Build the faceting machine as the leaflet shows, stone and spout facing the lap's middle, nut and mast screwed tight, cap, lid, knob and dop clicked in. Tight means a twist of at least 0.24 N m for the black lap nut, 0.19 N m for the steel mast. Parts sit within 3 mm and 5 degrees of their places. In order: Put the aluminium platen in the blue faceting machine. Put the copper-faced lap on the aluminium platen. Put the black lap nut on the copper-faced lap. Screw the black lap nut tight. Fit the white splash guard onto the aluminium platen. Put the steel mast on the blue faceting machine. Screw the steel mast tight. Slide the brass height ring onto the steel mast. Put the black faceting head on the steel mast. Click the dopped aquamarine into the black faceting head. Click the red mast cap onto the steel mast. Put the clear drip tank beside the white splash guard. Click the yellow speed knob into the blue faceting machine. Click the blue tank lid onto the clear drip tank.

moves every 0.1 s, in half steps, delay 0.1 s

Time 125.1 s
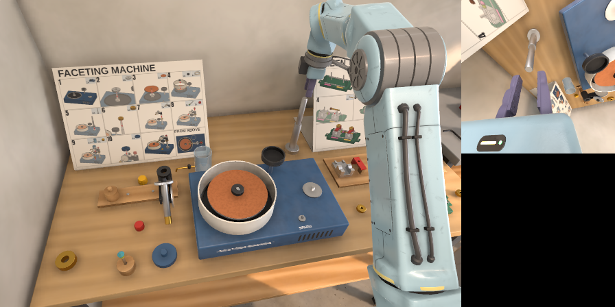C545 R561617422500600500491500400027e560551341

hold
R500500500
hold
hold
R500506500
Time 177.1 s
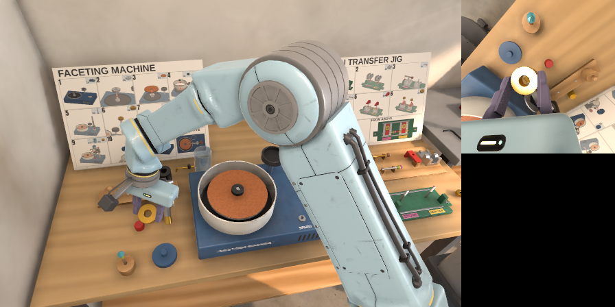C545 R461643343486597480402490519042e523545317

R614444527511440482500e559460487
R614444527508440482500e557466486
R614444527503442480500e552470482
R613444525500442479500e548472480
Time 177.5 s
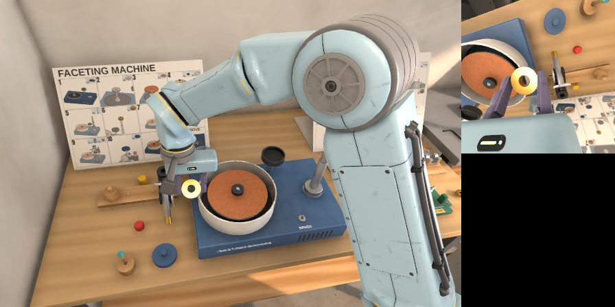C545 R486631348507598483403502474042e536537313

R614442527498440480500e547472478
R613444525495442480500e544474477
R613444525493442479500e542478476
R612442526490442478500
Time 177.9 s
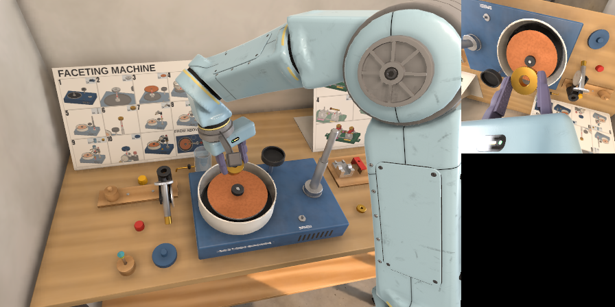C545 R510618354527595488425513435042e546531308

R612442526487444477500
R616440526483444478500
R614440527480446477500
R612442526479448475500
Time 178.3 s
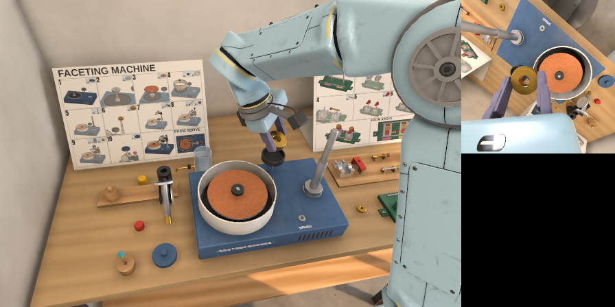C545 R534606360546589491459512409042e553527302

R603450524478452478500
R587462520480460481500
R561482514485472486500
R537498509490482490500
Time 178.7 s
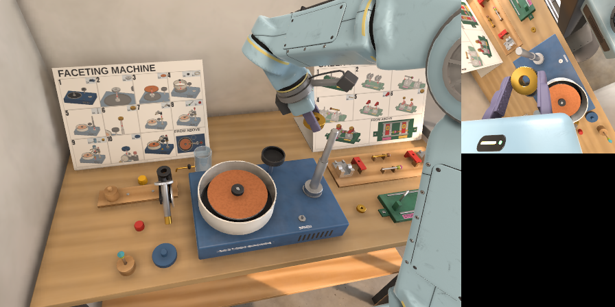C545 R553598364559580495489502401042e557526299

R517506506
R506506503
R500504500
hold
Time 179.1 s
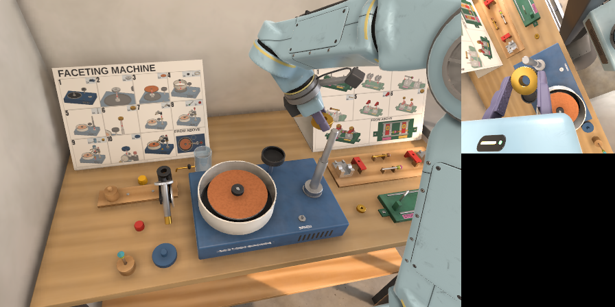C545 R555599364561579495492500400042e557526300

R500502500
hold
R500500500
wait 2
R509498500
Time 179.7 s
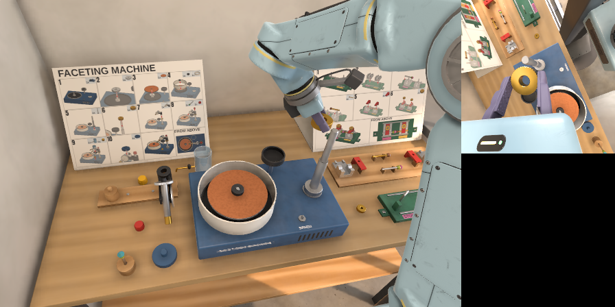C545 R555600364561579495492500400042e557526300

R520498498
R533498497500498500500
R540498498
R531502498
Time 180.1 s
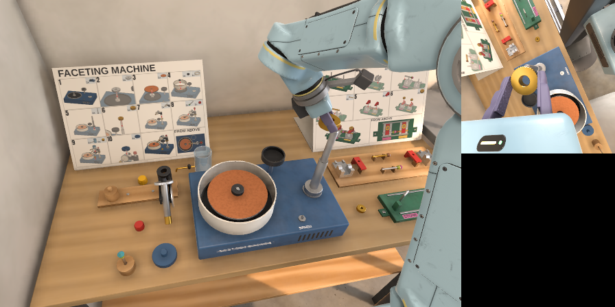C545 R562599364561579496493500400042e559525298

R518506499
R505510502
R503510501
R500512500
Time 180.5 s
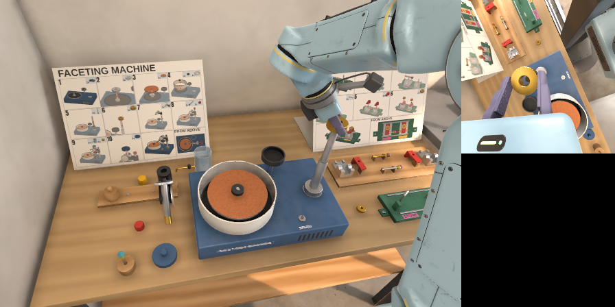C545 R564601364561579496493500400042e560525298

R499512498
R500512500
R500512500
R500508500
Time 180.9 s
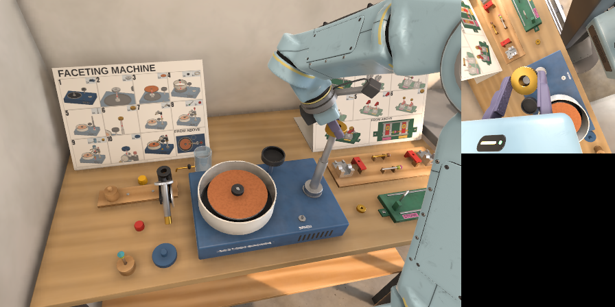C545 R564604364561579496493500400042e559525299

R500506500
hold
hold
hold
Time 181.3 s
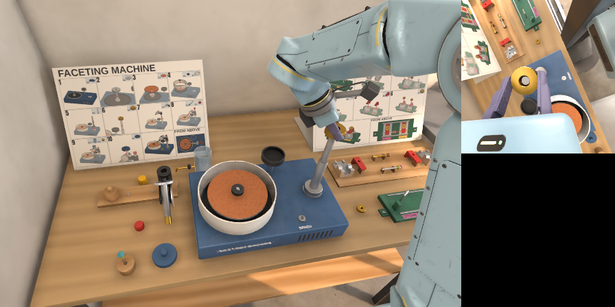C545 R564605364561579496493500400042e559525299

R498508501e507502508
R498518501
R500532500
R500542500
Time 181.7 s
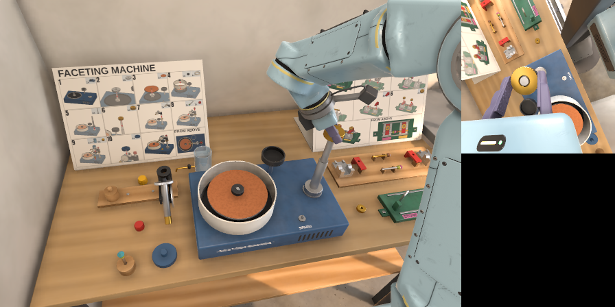C545 R564609364561579496493500400042e560526302

R501546502
R500546500
R500548500
R501546502
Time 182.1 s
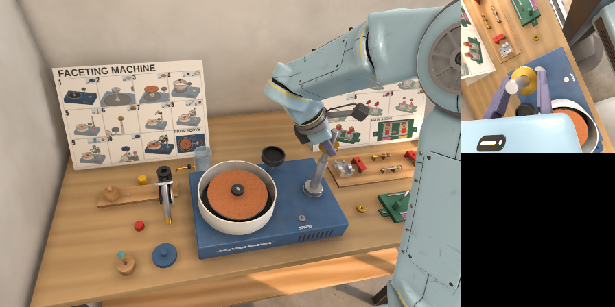C545 R564619364561579496493500400042e558528307

R501538502
R500528500
R499518503
R501510502502500499511
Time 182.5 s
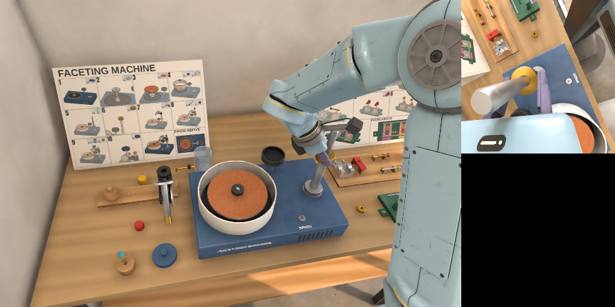C545 R564626364561579495493500400042e557530311

hold
hold
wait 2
R500498500
R500492500
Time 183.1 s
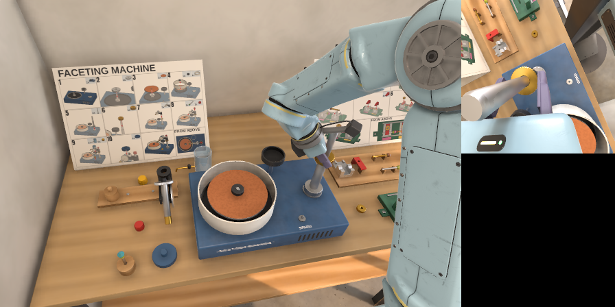C545 R564627364561579496493500400053e557530311

R497480499498498501500
R492472498497496502500
R473472501491488505500
R451482507487478510500
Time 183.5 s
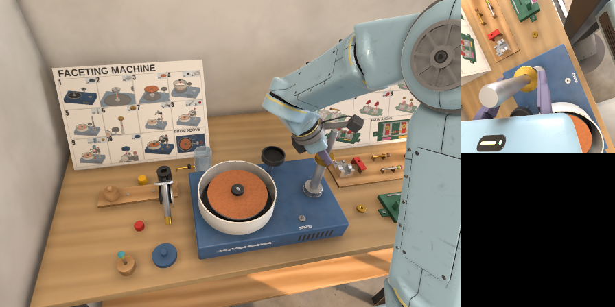C545 R563622363560580496495498400053e557529308

R422500512479466516500
R401520517472456520500e486516531
R387532520470448524500e483524544
R383536520471444526494e481526548
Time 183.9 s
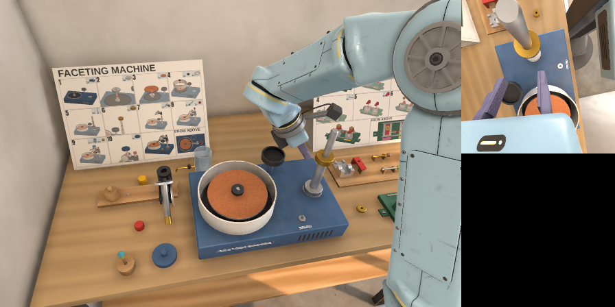C545 R545624367551586498525483405053e554532314

R382538519474442526500e478530550
R381540521475440525500e476534551
R381538521480438525500e474538552
R380538520482438524500e474542552
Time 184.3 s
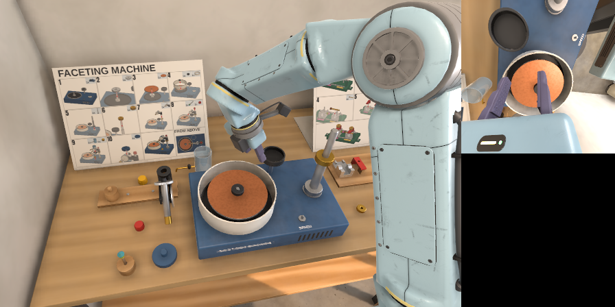C545 R519632371535594499566474430047e548539325

R381538521484438525500e472546553
R383538520489438525500e472550553
R381536521490436524500
R386536521492436523500
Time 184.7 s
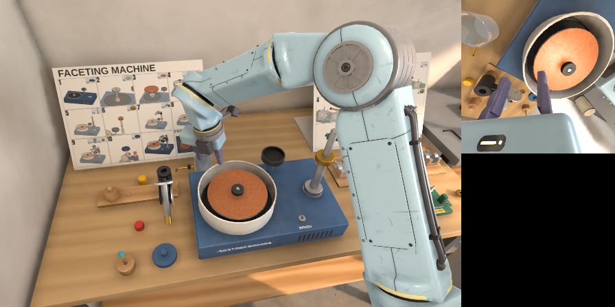C545 R493640375518598501594483471047e542550336

R394534519497442523500
R408530516499450519500
R433520512499464514500
R461512508500480509500
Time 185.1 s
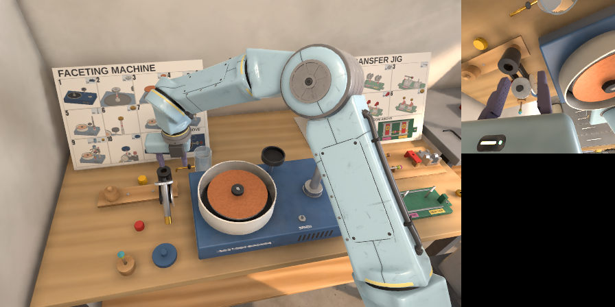C545 R471646379503600502599497512047e535561343

R482506505500490504500
R489504501501494502500
hold
hold
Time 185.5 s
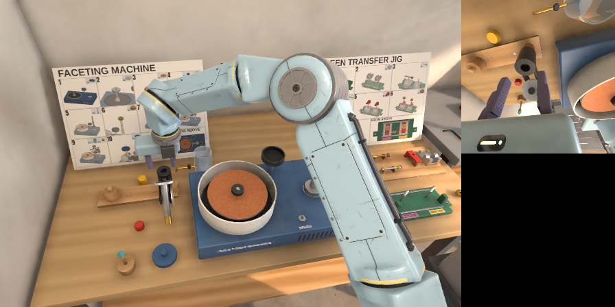C545 R468647380500600502598499519047e533563344

hold
R498510501
R498520501
R499534503
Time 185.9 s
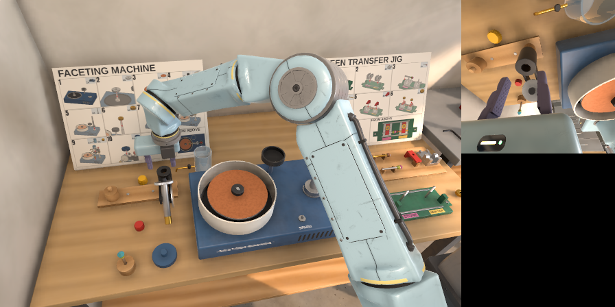C545 R467649380500600502598500519047e533564344

R499542503
R497544502
R495538503501498502500
R497526502
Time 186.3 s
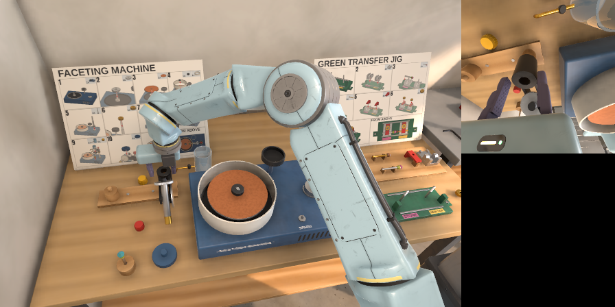C545 R467657380500600502598500519047e531568347

R497514499500500500481
R497504499
hold
hold
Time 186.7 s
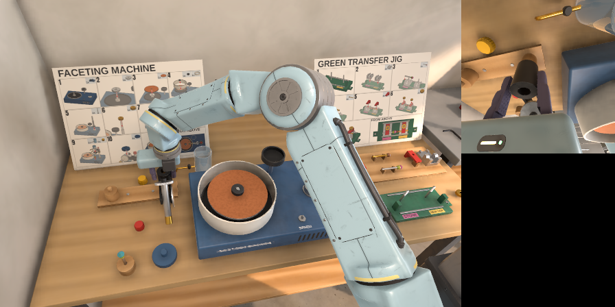C545 R467660380500600502598500519037e531569347

hold
hold
R497500499
R497494499
R497486499
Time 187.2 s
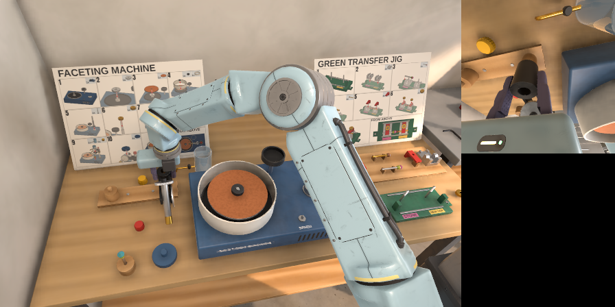C545 R467660380500600502598500519037e531569347

R497470499
R497456499
R501446497499502503500e517478493
R508442498499504503500
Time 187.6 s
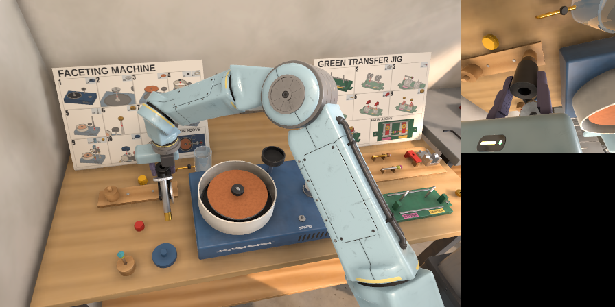C545 R467653380500600503598500519037e532565345

R529438495498512501500
R550434490498524501500
R574432488498534501500
R592432484498542501500
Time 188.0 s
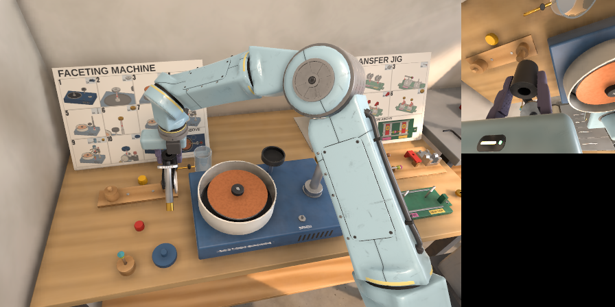C545 R476639378499600503600501503037e541554340

R603434483497548502500
R606434484496548500500
R606434484497548499500
R603434483498548501500
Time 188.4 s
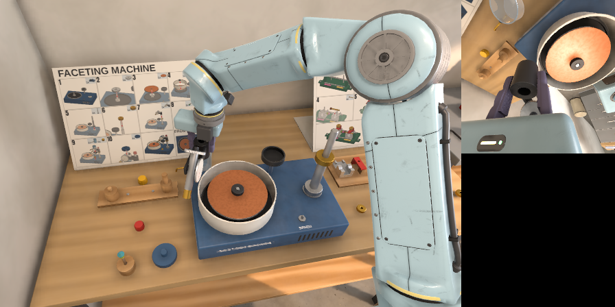C545 R499625375500600502595501468037e556539327

R605434482498550501500
R607434483496550500500
R607432483496550500500
R607432483498548501500
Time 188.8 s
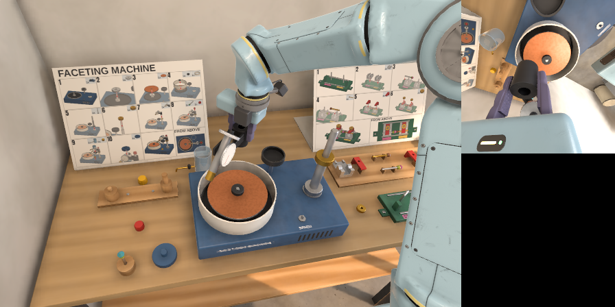C545 R522612371500600501576501435037e566529309

R604434485498548501500
R606434484498550501500
R608432484498550501500
R601436484498546501500
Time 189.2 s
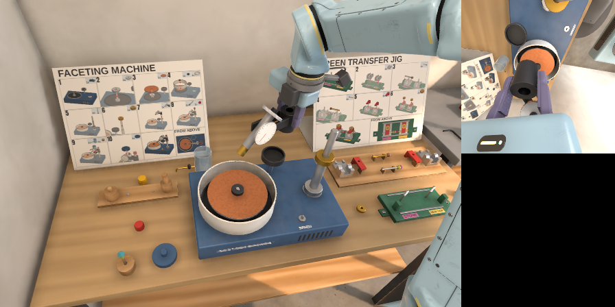C545 R545598368500600501548501413037e569523293

R596444487498544501500
R581458489498538501500
R560476492500526500500
R536492495500516500500
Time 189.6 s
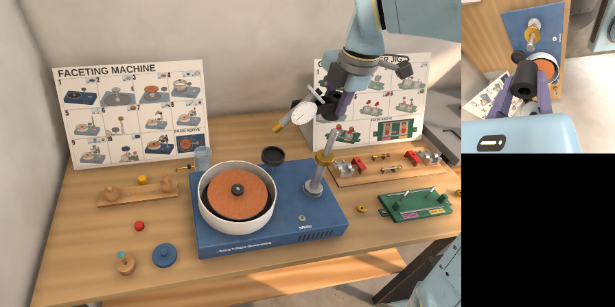C545 R562589365500600500523500403037e570522285

R518502499500508500500
R505504502
R500504500
hold
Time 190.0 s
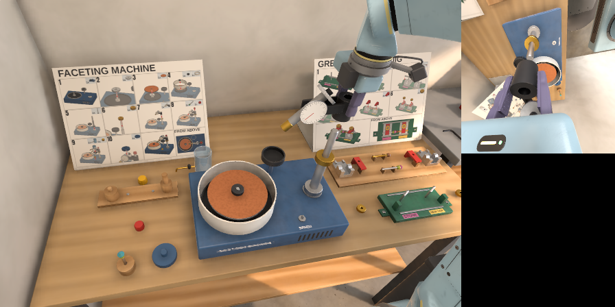C545 R564590365500600500519500402037e570522285

hold
R500496500499500503500
hold
hold
R500498500
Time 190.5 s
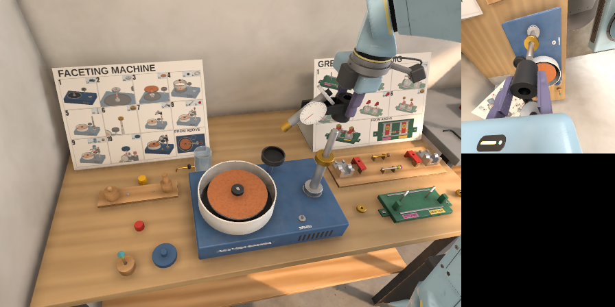C545 R564590365500600499519499402037e570522285

hold
R500500500
R500508500
R500518500
R500528500501502502500
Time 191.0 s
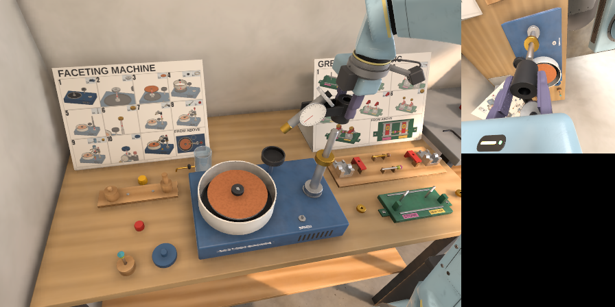C545 R564593365500600499519499402037e570522286

R498534501
R497528499
R500518500
R502512499
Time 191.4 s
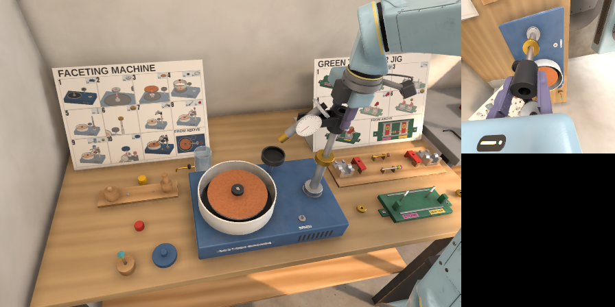C545 R564599365500600500518500402037e571522288

R500512500
R500510500
R500506500e509502504
hold
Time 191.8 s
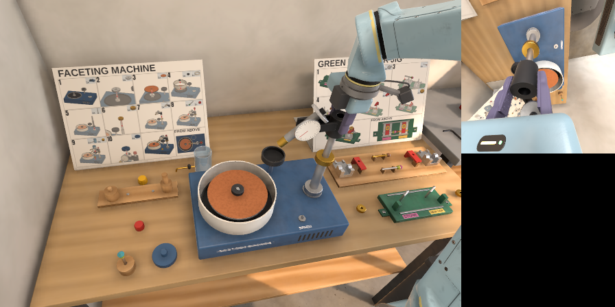C545 R564602365500600500518500402037e572522289

hold
hold
R500506500
R500518500
R500532500
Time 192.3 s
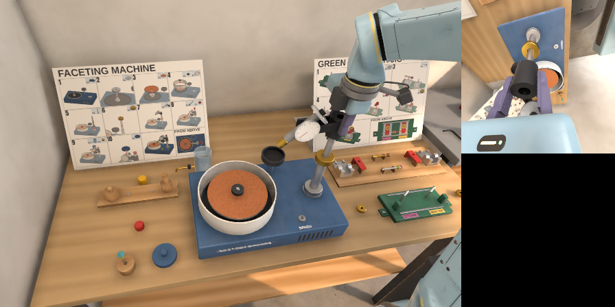C545 R564604365500600500518500402037e572523290

R500542500
R498546501
R498546501
R500538500
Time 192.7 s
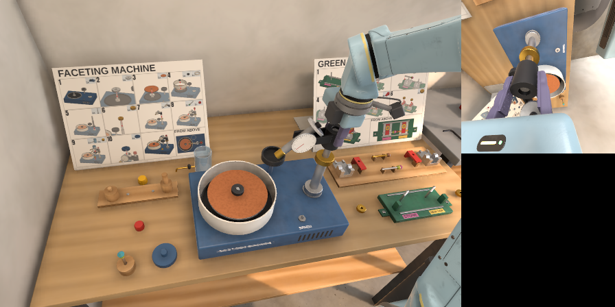C545 R564613365500600500518500402037e574524294

R501530502
R500518500
R500510500500500500510
hold
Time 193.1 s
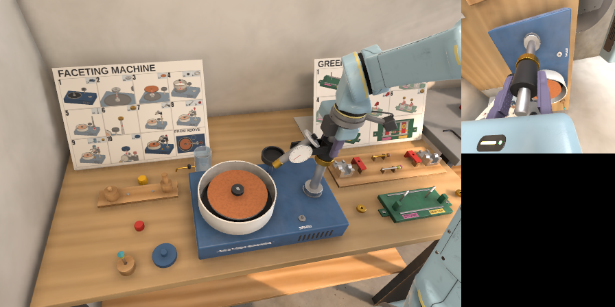C545 R564619364500600500518500402038e574524297

hold
R499502503
hold
R500498500
R500494500
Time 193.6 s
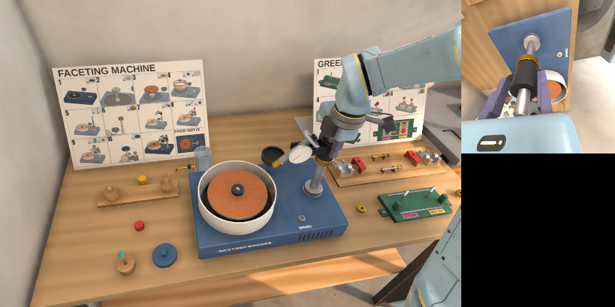C545 R564620364500600500518500402047e574524297

R501482497
R498468497
R491454492502500499500
R479446487502498499500
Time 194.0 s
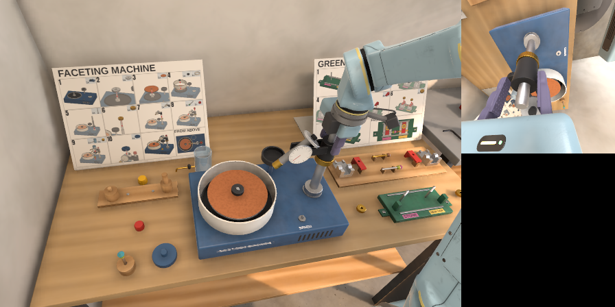C545 R564615364500600500518500402047e573523292

R458448475505496497500
R437456467507494496500
R417466455511490496500
R405478450515488494500
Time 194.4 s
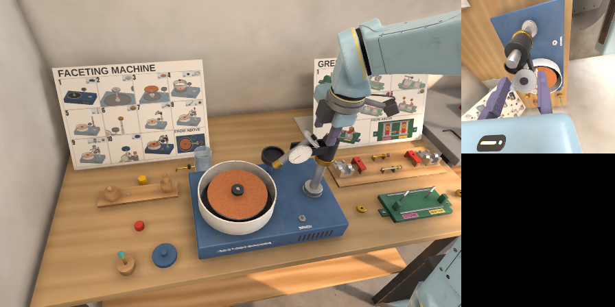C545 R553604358502600505522504403047e567521280

R402496450517488493500
R402512452520484491500
R403532454523482487500
R406548457524480486500
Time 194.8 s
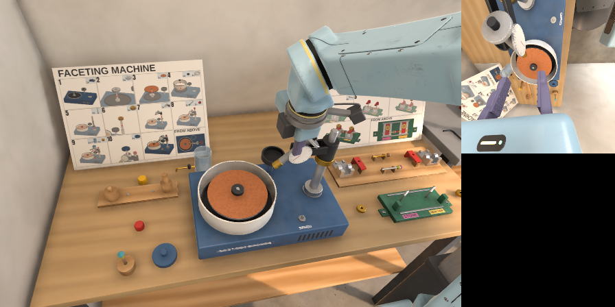C545 R532604347507598520533516407047e563521272

R412552463524480486500
R415552463523482484473
R418550466523484484500e481510584
R425548469522484485500e470518597
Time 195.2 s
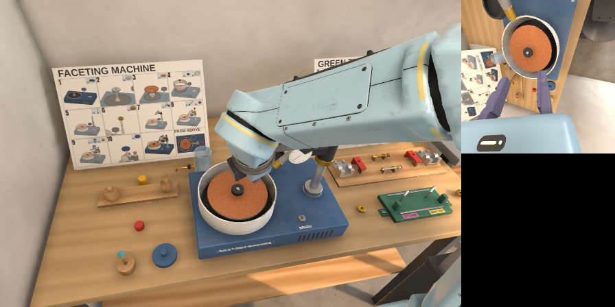C545 R513616339515591538549526417044e560522284

R429542469520486486500e453526596
R428542467520486486500e430534588
R428544470519488485500
R430544471519488485500
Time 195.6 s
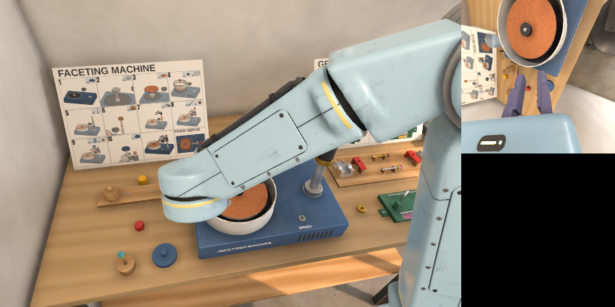C545 R498625332519583553561532428020e545529303

R426546466520486482500
R422548464520486479500
R419550463519486477500
R416554461521486477500e369578484
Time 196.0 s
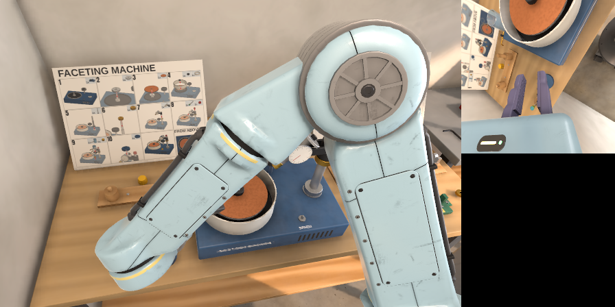C545 R481635325524571566573532439020e519542307

R415556463525484472500e368586467
R415560468529484465500e367594444
R421560478532484459500e377600425
R428560486534484455500e391606413
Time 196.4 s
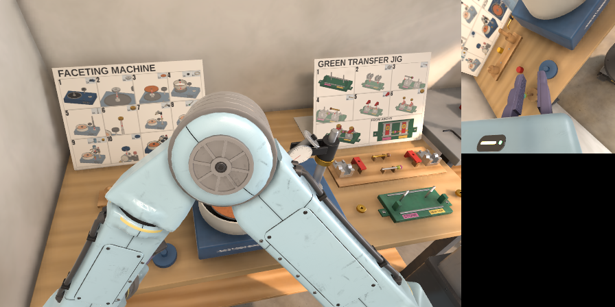C545 R463647317530550581585524454020e491562296

R438554492533488456500e408604412
R447546496529490458500e430598420
R462534498522494469500
R477522499512496481500
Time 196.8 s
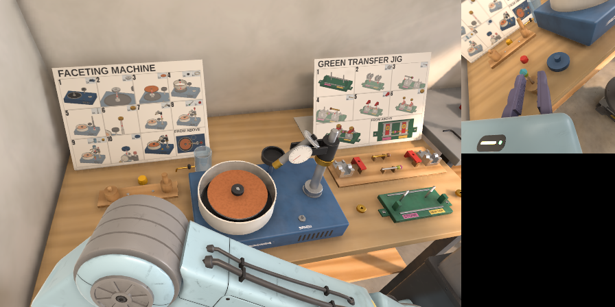C545 R450659316533519592594505465020e475582279

R491506500505498493500
R497504502502498496500
hold
R498502501
